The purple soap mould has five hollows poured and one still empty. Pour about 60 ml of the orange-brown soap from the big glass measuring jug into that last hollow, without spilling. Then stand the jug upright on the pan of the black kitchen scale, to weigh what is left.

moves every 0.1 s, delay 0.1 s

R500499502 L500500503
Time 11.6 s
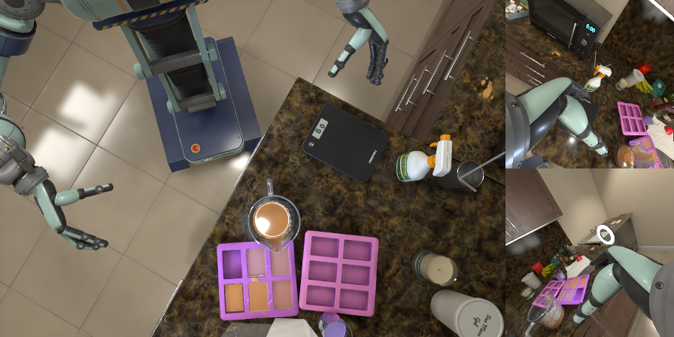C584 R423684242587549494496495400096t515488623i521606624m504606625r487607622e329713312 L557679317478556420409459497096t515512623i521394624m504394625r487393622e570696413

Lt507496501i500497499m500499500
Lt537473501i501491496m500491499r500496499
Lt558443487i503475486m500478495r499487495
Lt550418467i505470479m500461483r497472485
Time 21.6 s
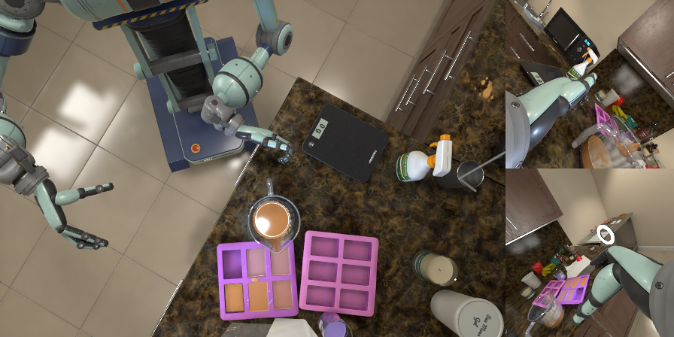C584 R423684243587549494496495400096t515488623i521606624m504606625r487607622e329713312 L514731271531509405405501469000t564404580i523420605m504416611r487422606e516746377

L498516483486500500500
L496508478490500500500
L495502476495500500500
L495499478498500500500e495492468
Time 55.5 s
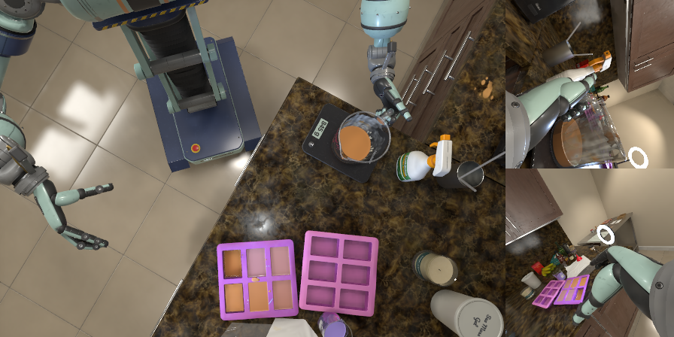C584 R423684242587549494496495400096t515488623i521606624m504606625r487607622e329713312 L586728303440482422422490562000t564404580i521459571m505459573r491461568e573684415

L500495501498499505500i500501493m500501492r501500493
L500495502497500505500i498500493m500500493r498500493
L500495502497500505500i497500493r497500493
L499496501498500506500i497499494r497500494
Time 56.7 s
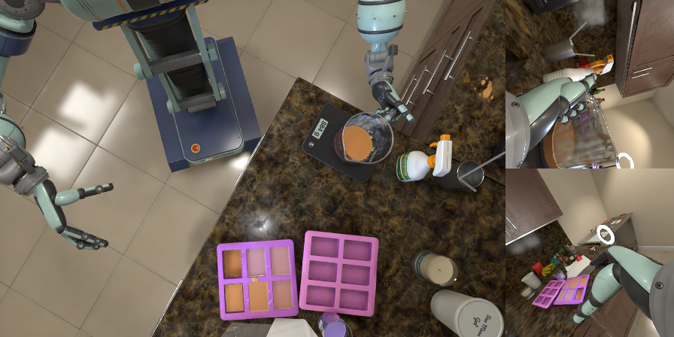C584 R423684243587549494496495400096t515488623i521606624m504606625r487607622e329713312 L587726301443471423423486562000t564404580i522459564m505459565r489463559e572688415

Lt497499499i501499499m500499499r499499500
Lm500499499r500499499
Lt497499499i500499499m500499499r500499499
Lt495498499i500499497m500499497r500499497
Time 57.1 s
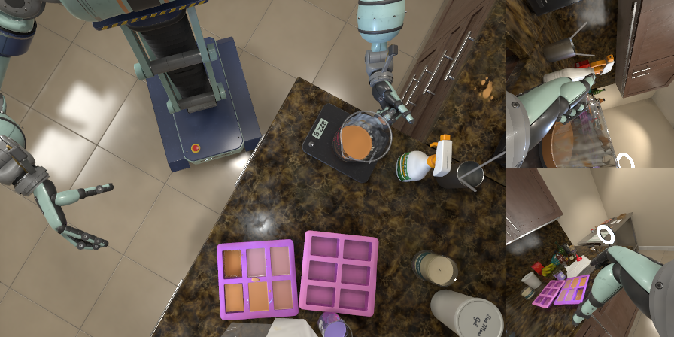C584 R423684242587549494496495400096t515488623i521606624m504606625r487607622e329713312 L587726301443471423423486562000t560403579i522460563m505458564r488462559e572688415

Lt494498499m500499497
Li501499497m500499497
Li501499497m500499497r500499497
Lt499499500m500499497
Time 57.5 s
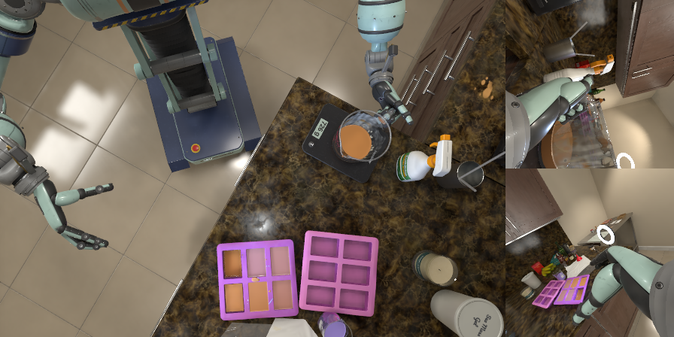C584 R423684242587549494496495400096t515488623i521606624m504606625r487607622e329713312 L587726301443471423423486562000t555401578i522461560m505457561r488461557e572688415

Lm500499497
L499497504m500499497r500499498
Lm500499497r500499498
L499496504m500499497r500499498
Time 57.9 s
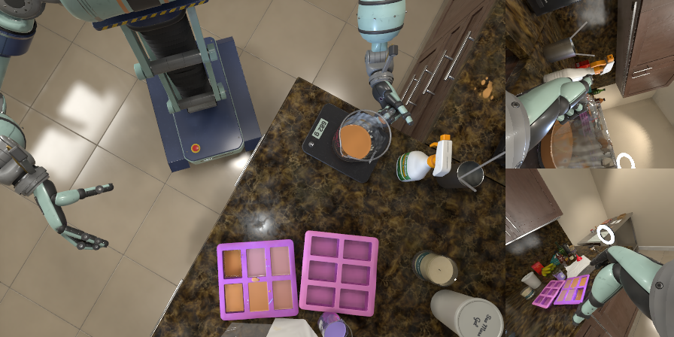C584 R423684242587549494496495400096t515488623i521606624m504606625r487607622e329713312 L587726301443472423423486562000t554400578i522461559m505458559r488459554e572688415

L498495504m500499497r500499498
L498493504m500499497
L498491504m500499497r499499498
L498489503m500499497
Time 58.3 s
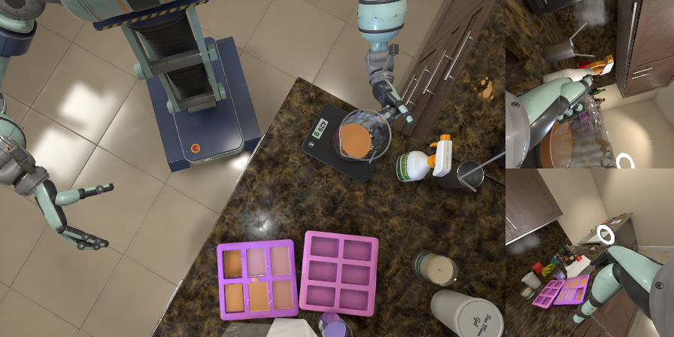C584 R423684242587549494496495400096t515488623i521606624m504606625r487607622e329713312 L587725301443471423423485562000t554400578i522461559m505458556r488458553e572686415

L497488503m500499497r500499498
L497487504r500499498
L498484505m500498498
L498480504r500499498
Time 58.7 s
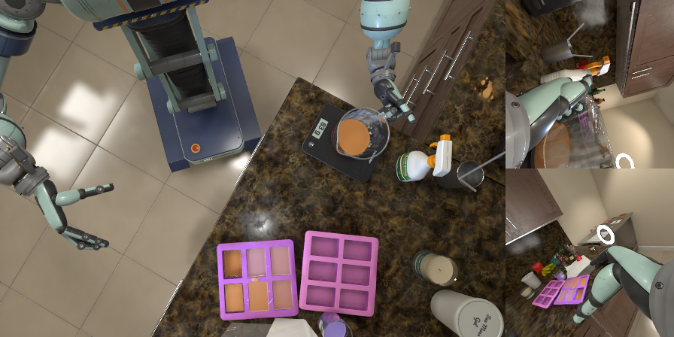C584 R423684242587549494496496400096t515488623i521606624m504606625r487607622e329713312 L587721302443472423423485562000t554400578i522461560m505458553r488457551e573681415

L497479504
L496477504m500498499r500499498
L496478504
L497480505
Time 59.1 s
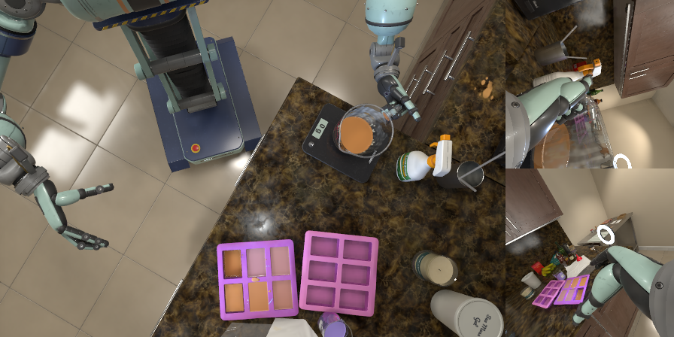C584 R423684242587549494496495400096t515488623i521606624m504606625r487607622e329713312 L587714301443472422423485562000t554400578i522460560m505457553r488457551e575670412

L497484505r500499498
L496488505i500499498
hold
L497495504499501502500
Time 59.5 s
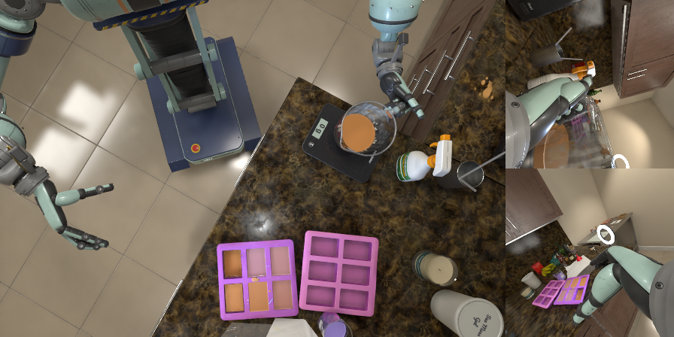C584 R423684242587549494496495400096t515488623i521606624m504606625r487607622e329713312 L587711301443472422423486562000t554400578i522460560m505457553r488457550e576665410

L497495504
hold
L496495505499500502500
hold
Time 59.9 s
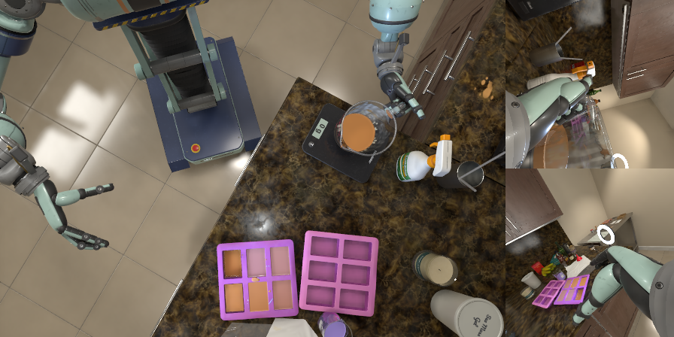C584 R423684242587549494496496400096t515488623i521606624m504606625r487607622e329713312 L587711301443472423423485562000t554400578i522460560m505457553r488457550e576666410

hold
hold
Lr499499498
L497494505
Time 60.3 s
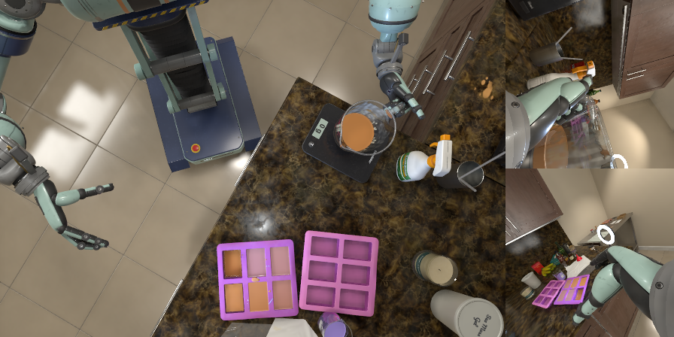C584 R423684242587549494496495400096t515488623i521606624m504606625r487607622e329713312 L587711301443471423423485562000t554400578i522460560m505457553r488458550e576666410

hold
Lr500499498
hold
hold
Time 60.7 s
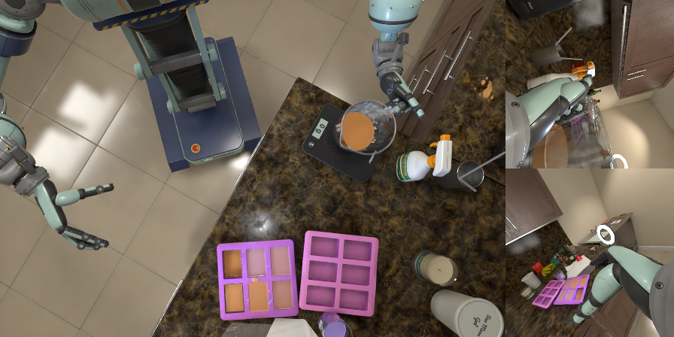C584 R423684242587549494496495400096t515488623i521606624m504606625r487607622e329713312 L587711302443471423423485562000t554400578i522460560m505457552r487458550e576665410

L491495501500499501500
L485494497501497501500
L478493493502496500500r500499498
L474492490502494499500
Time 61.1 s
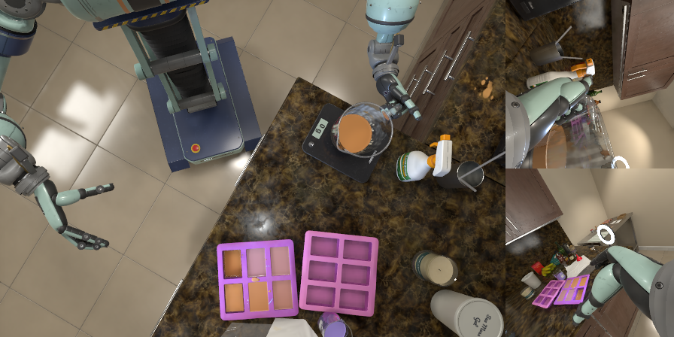C584 R423684242587549494496495400096t515488623i521606624m504606625r487607622e329713312 L583711299446473420421485559000t554400578i522460560m505457552r488458549e576664410

L469492487503493498500
L467493486503492498500
L465493485503491497500
L464493484504490497500
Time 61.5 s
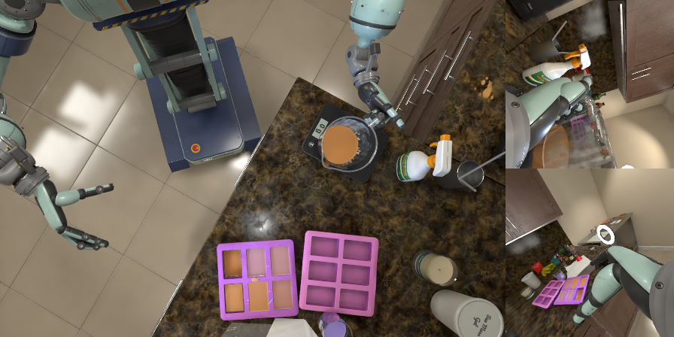C584 R423684242587549494496496400096t515488623i521606624m504606625r487607622e329713312 L571710291455480413413486548000t554400578i522460560m505457552r488458549e575671412

L462493482504490497500
L461493481503491497500
L460493479504491497500
L460494478504490497500
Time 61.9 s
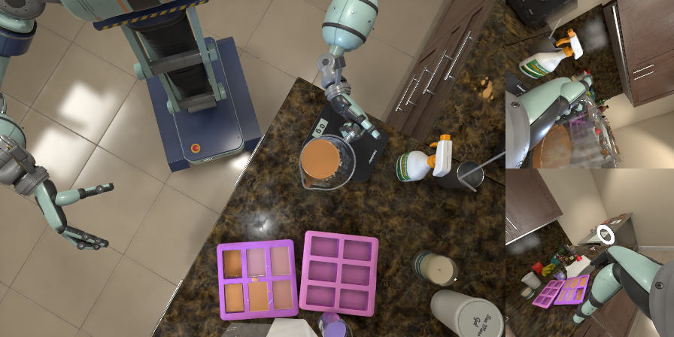C584 R423684242587549494496495400096t515488623i521606624m504606625r487607622e329713312 L556709281467487406407488534000t554400578i522460560m505457552r488458549e571694411

L458494477505489496500
L459494477505489496500
L458493477504489496500
L457493477504489496500
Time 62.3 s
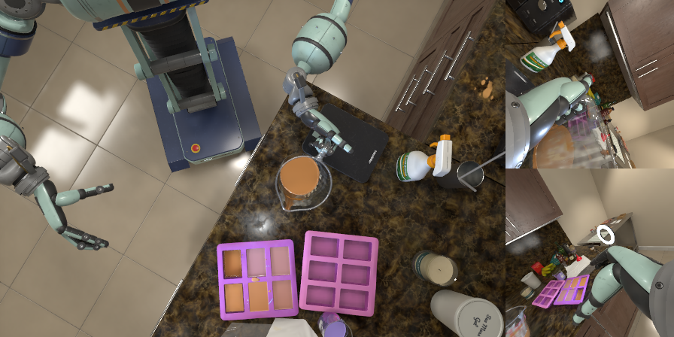C584 R423684242587549494496495400096t515488623i521606624m504606625r487607622e329713312 L539708270482496402402492518000t554400578i522460560m505457552r488458549e562715393

L457493477504490496500
L458493476504490496500
L458494476503489496500
L458494476503489496500e451516439
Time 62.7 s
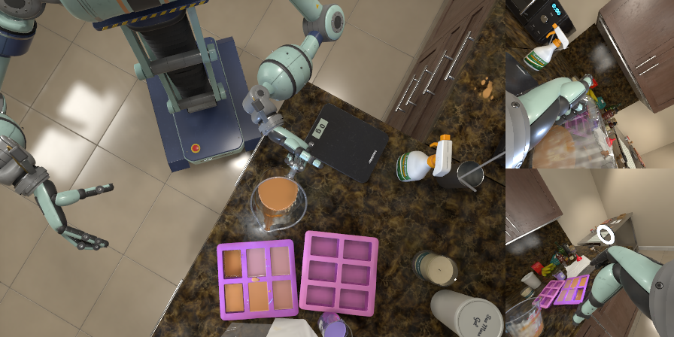C584 R423684242587549494496496400096t515488623i521606624m504606625r487607622e329713312 L522707259497504400400497503000t554400578i522460560m505457552r488458549e544729371

L457494476504489496500e450508441
L457494475504489496500e448503444
L457494476504489497500e446498449
L457494475504489497500e446492451
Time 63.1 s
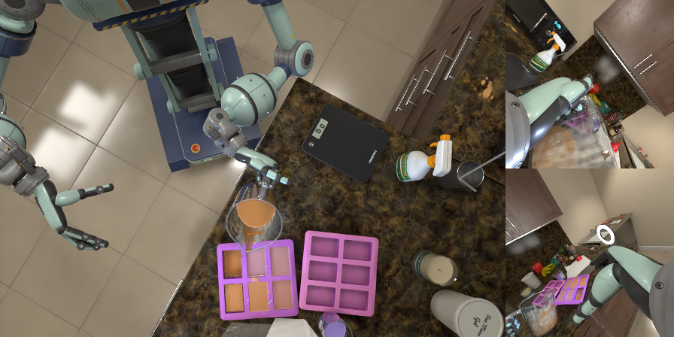C584 R423684242587549494496496400096t515488623i521606624m504606625r487607622e329713312 L505707247513511401401504487000t554400578i522460559m505457552r488458549e524732349

L463494477506491496500
L471497480510493496500r500499498
L482499484512496498500
L492500489512498499500m500498500
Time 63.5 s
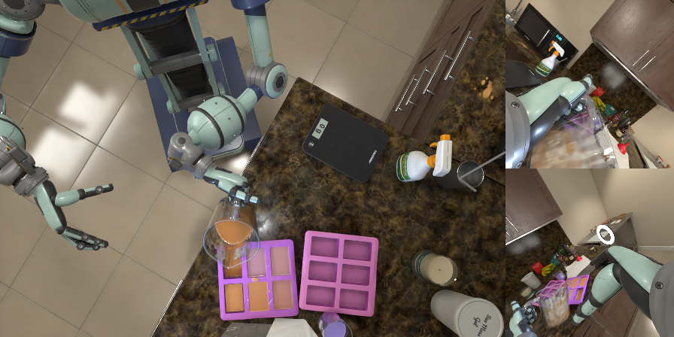C584 R423684242587549494496496400096t515488623i521606624m504606625r487607622e329713312 L493707238525523406403512478000t554400578i522460559m505457552r488458549e508727336

L498500493512500499500
L499500494512501499500
L499500494510500500500
L498500495509500500500
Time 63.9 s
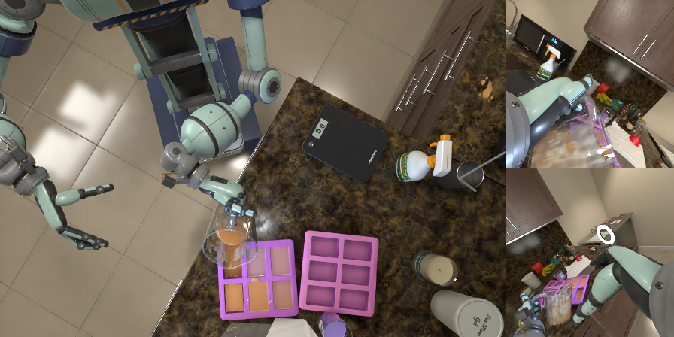C584 R423684242587549494496495400096t515488623i521606624m504606625r487607622e329713312 L493709234526538411404517480000t554400578i522460559m505457552r488458549e505724332

L498499496509500500500
L499498497508500500500
L499498498506500500500
L499499498506501499500e497489490
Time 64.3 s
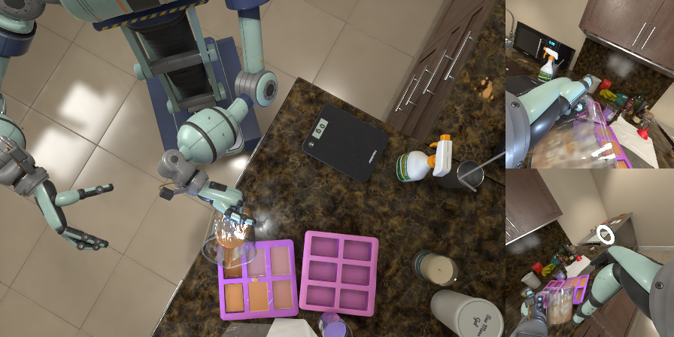C584 R423684242587549494496496400096t515488623i521606624m504606625r487607622e329713312 L493711231526547416404520482000t554400578i522460559m505457552r488458549e502722329

L499498499505500499500i501499498
L500497500504500500500
L499497501503500500500
L499497502502500500500i500498499
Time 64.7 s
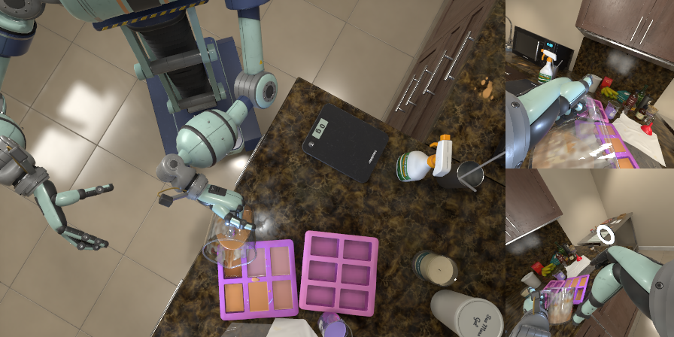C584 R423684242587549494496496400096t515488623i521606624m504606625r487607622e329713312 L493711230526552419404522483000t554400578i522460559m505457552r488458549e502720328

L499496503
hold
Li500499498
hold
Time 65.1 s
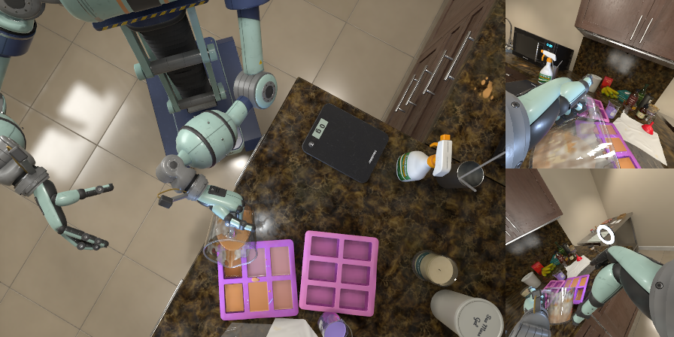C584 R423684242587549494496496400096t515488623i521606624m504606625r487607622e329713312 L493711230526552419404522483000t554400578i522459559m505457552r488458549e502720328

hold
hold
hold
hold
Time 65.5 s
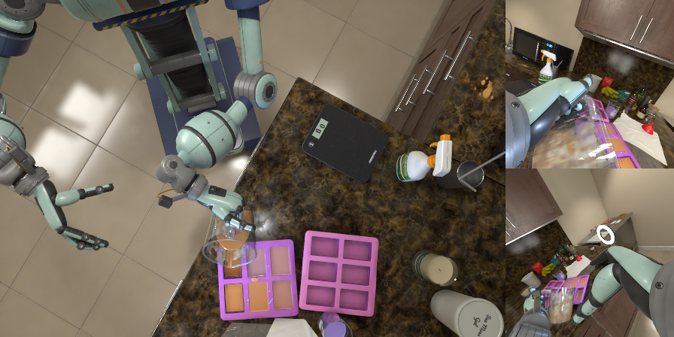C584 R423684242587549494496496400096t515488623i521606624m504606625r487607622e329713312 L493711230526552419404522483000t554400578i522459559m505457552r488458549e502720328

hold
hold
hold
hold
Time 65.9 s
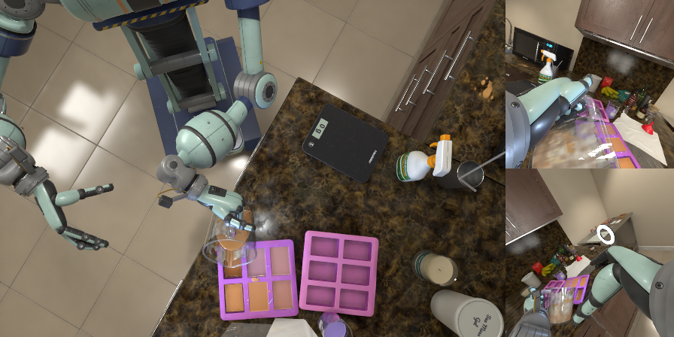C584 R423684242587549494496496400096t515488623i521606624m504606625r487607622e329713312 L493711230526552419404522483000t554400578i522459559m505457552r488458549e502720328

hold
hold
hold
hold
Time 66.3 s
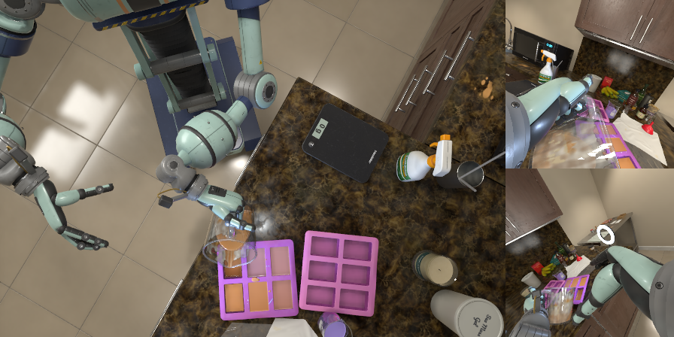C584 R423684242587549494496496400096t515488623i521606624m504606625r487607622e329713312 L493711230526552419404522483000t554400578i522459559m505457552r488458549e502720328

hold
hold
hold
hold
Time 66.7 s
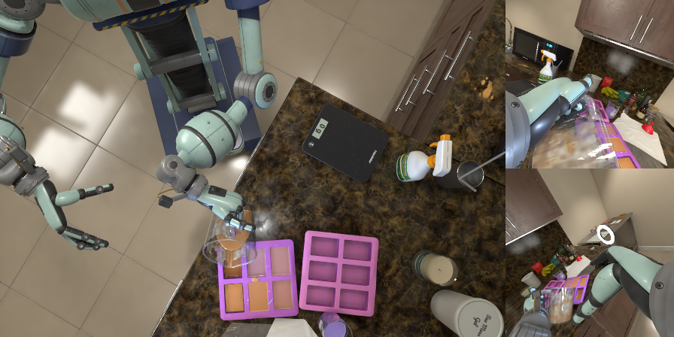C584 R423684242587549494496496400096t515488623i521606624m504606625r487607622e329713312 L493711230526552419404522483000t554400578i522459559m505457552r488458549e502720328

hold
hold
hold
hold
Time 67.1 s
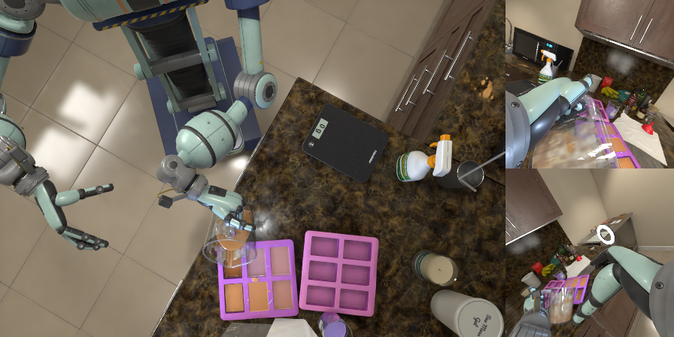C584 R423684242587549494496496400096t515488623i521606624m504606625r487607622e329713312 L493711230526552419404522483000t554400578i522459559m505457552r488458549e502720328

hold
hold
hold
hold
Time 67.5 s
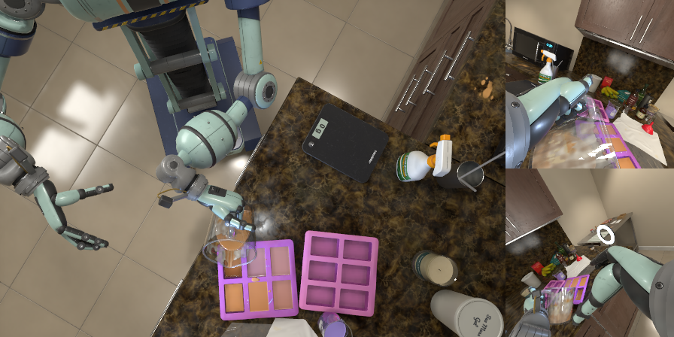C584 R423684242587549494496496400096t515488623i521606624m504606625r487607622e329713312 L493711230526552419404522483000t554400578i522459559m505457552r488458549e502720328

hold
L499499502503500499500e499493494
L499502501504500498500e500491492
L499504500505500498500
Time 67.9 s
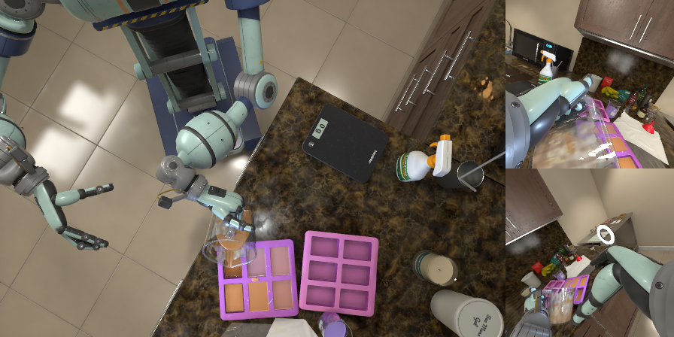C584 R423684242587549494496496400096t515488623i521606624m504606625r487607622e329713312 L492713230527554420404524484000t554400578i522459559m505457552r488458549e503719327

L499504500505499498500
L498504500505500498500e496491493
L499503500505500498500e499489492
L500501500505500499500
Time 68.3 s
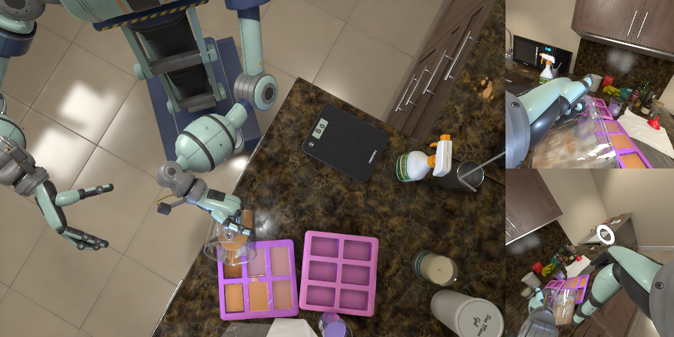C584 R423684242587549494496496400096t515488623i521606624m504606625r487607622e329713312 L492716228529558424405528485000t554400578i522459559m505457552r488458549e503717325

L499498500504500499500e498488491
L499497501503500500500e498489492
L499495501502500500500e497491494
L499495502502500500500
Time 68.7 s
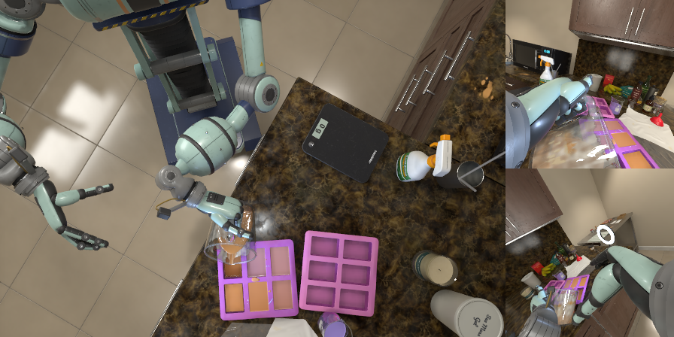C584 R423684242587549494496496400096t515488623i521606624m504606625r487607622e329713312 L492717228530561427405529486000t554400578i522459559m505457552r488458549e503715324

L499495502502500500500
L499495502
L499495502502500500500e498491493
L499495502e499490493
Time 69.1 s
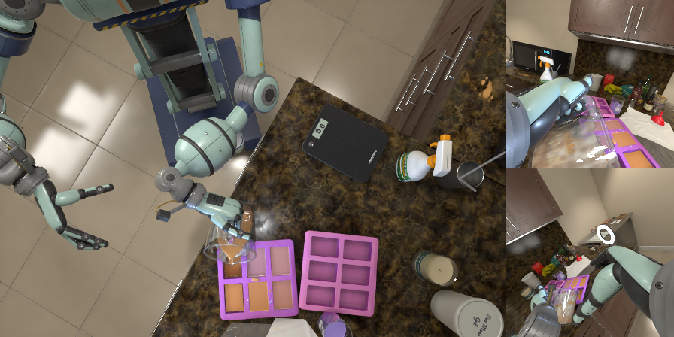C584 R423684242587549494496495400096t515488623i521606624m504606625r487607622e329713312 L492716227530562428406530487000t554400578i522459558m505457552r488458549e503714323

L500496502502500500500e497492495
L500495502e495493495
L499495502502500501500
hold
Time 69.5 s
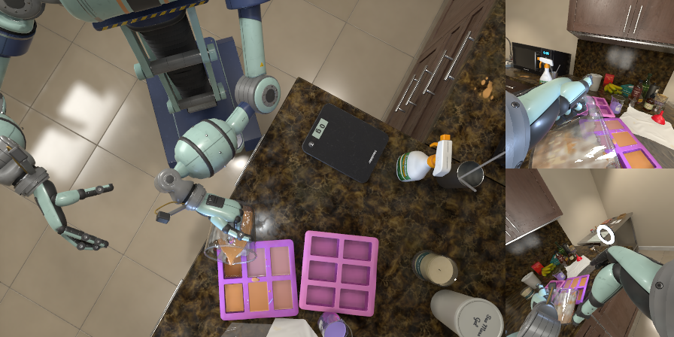C584 R423684242587549494496495400096t515488623i521606624m504606625r487607622e329713312 L492716227530564429406530487000t554400578i522459558m505457552r488458549e503712322

L499495502
L499495502501500500500
L499495502502500500500e498491494
Le499491494
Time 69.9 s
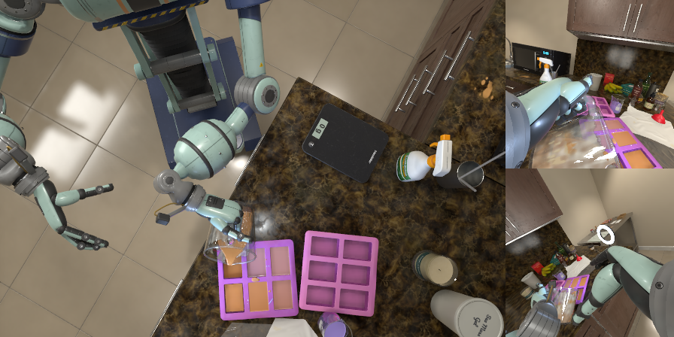C584 R423684242587549494496496400096t515488623i521606624m504606625r487607622e329713312 L492716226530565430405530487000t554400578i522459558m505457552r488458549e503711321

hold
hold
hold
hold
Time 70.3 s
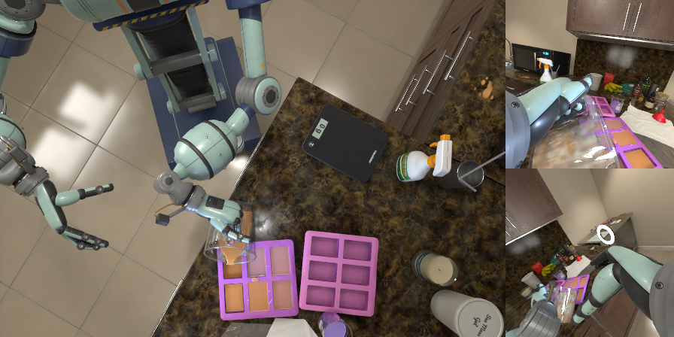C584 R423684242587549494496496400096t515488623i521606624m504606625r487607622e329713312 L492716226530565430405530487000t554400578i522459558m505457552r488458549e504711321

hold
hold
hold
hold
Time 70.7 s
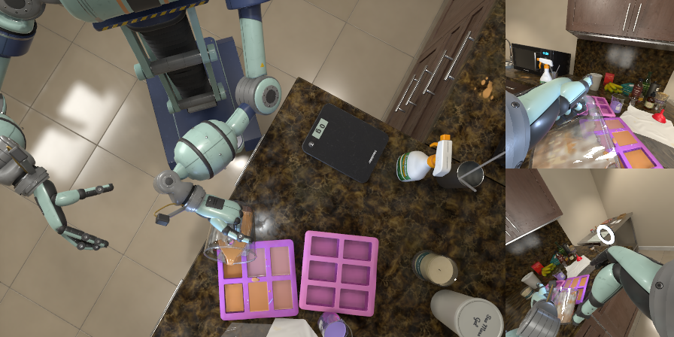C584 R423684242587549494496496400096t515488623i521606624m504606625r487607622e329713312 L492716226530565430405530487000t554400578i522459558m505457552r488458549e504711321

hold
hold
hold
hold
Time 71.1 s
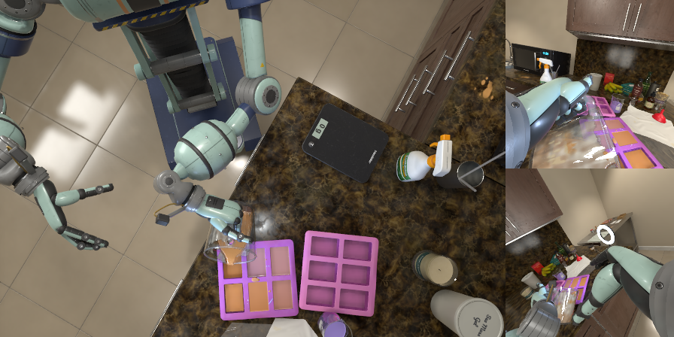C584 R423684242587549494496496400096t515488623i521606624m504606625r487607622e329713312 L492716226530565430405530487000t554400578i522459558m505457552r488458549e504711321

hold
hold
hold
hold
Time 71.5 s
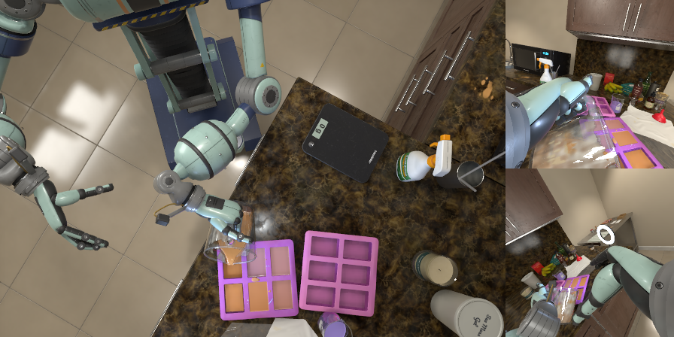C584 R423684242587549494496496400096t515488623i521606624m504606625r487607622e329713312 L492716226530565430405530487000t554400578i522459558m505457552r488458549e504711321

hold
hold
hold
hold
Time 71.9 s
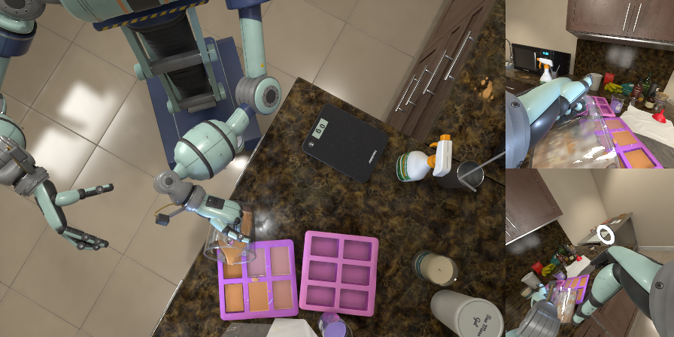C584 R423684242587549494496496400096t515488623i521606624m504606625r487607622e329713312 L492716226530565430405530487000t554400578i522459558m505457552r488458549e504711321

L499497505499500500500
L500499507497500500500e495505503
L500499509495500501500e495509506
L500498510494500501500e496510507
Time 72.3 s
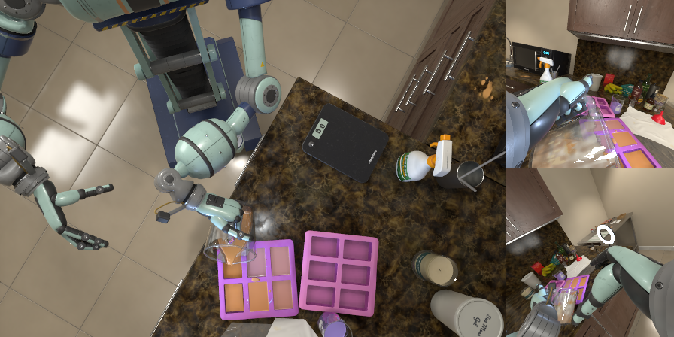C584 R423684242587549494496496400096t515488623i521606624m504606625r487607622e329713312 L492716227530562427405529486000t554400578i522459558m505457552r488458549e504714323

L500496511493500501500e498509506
L500496511493500501500e498509506
L500494510493500501500e497508506
L500494510493500501500e496507505
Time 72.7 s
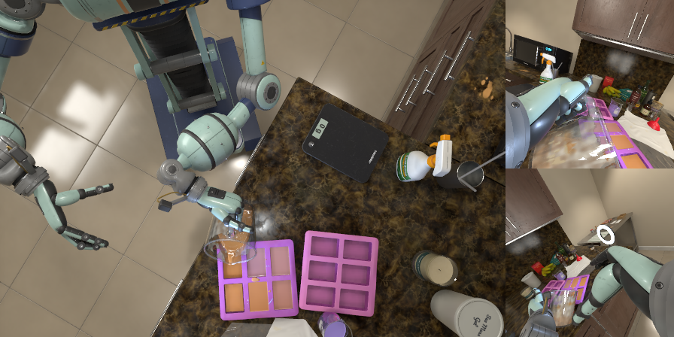C584 R423684242587549494496496400096t515488623i521606624m504606625r487607622e329713312 L493716230529554421405527484000t554400578i522459558m505457552r488458549e504719327

L499493510493500500500
L500492510492500500500
L501490511491500501500r500499498
L504489513491500502500
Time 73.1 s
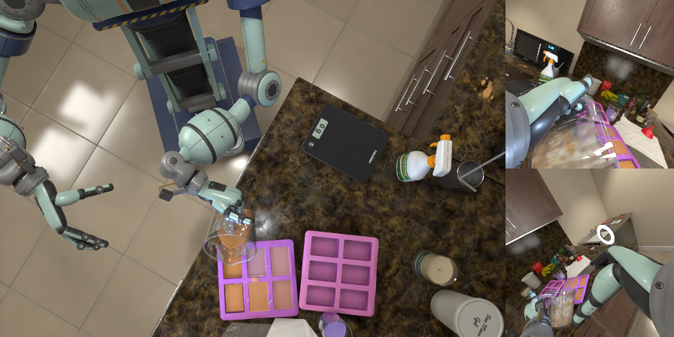C584 R423684242587549494496496400096t515488623i521606624m504606625r487607622e329713312 L493713233529545415405525481000t554400578i522459559m505457552r488458548e506722330

L511489518490501502500
L519490524489503502500
L527492529488505502500e536510524
L533493533488505502500e537514533
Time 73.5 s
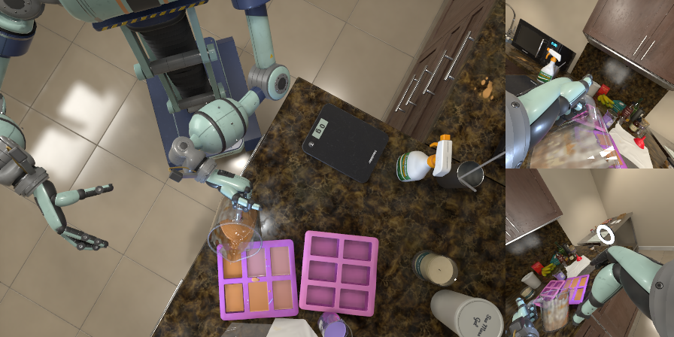C584 R423684242587549494496496400096t515488623i521606624m504606625r487607622e329713312 L500710241524531408404519481000t554400578i522459558m505457552r488458548e516727339

L537493535488506502500e534517541
L536493535488506502500e534513543
L536494534487506502500e539504542
L537495533488506503500e541497542
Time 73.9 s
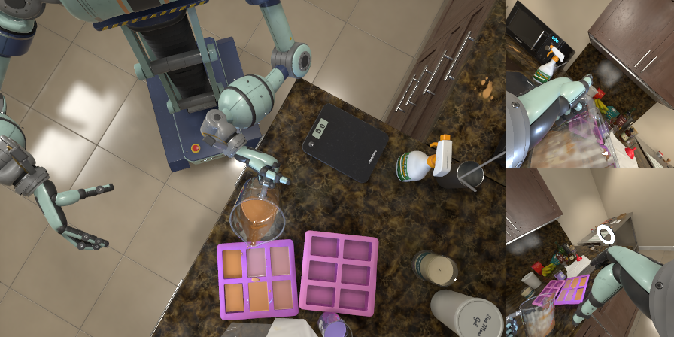C584 R423684242587549494496496400096t515488623i521606624m504606625r487607622e329713312 L515708255515516402402514487000t554400578i522459559m505457552r488458548e532733358

L539497532489506503500e541492543
L540498531490506503500r500499498e539487544
L541500530492507503500e538482545
L540501528493507503500e535477543
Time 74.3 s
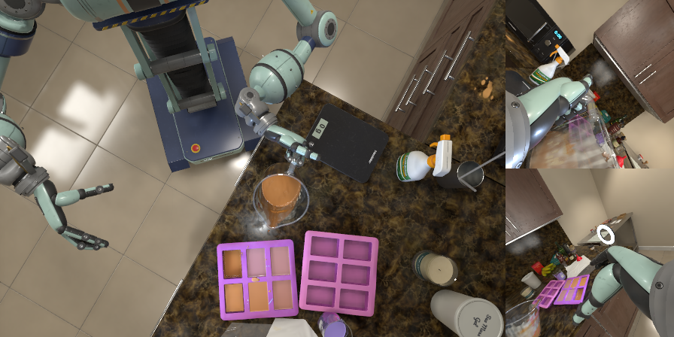C584 R423684242587549494496496400096t515488623i521606624m504606625r487607622e329713312 L532707267505503400401509495000t554400578i522459559m505457552r488458548e549727379

L541502528493507504500e533472542
L542502528493506504500e530468539
L543502528493506504500e527464536
L542503527493506504500e522463532
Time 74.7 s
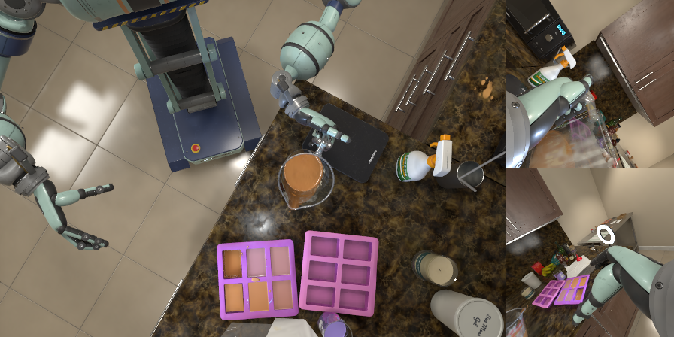C584 R423684242587549494496496400096t515488623i521606624m504606625r487607622e329713312 L549709278495494400400505505000t554400578i522459559m505457552r488458548e563712400

L541502526493506504500e518463526
L539503525493506504500
L536502524494506503500i501498498
L534502523495505503500
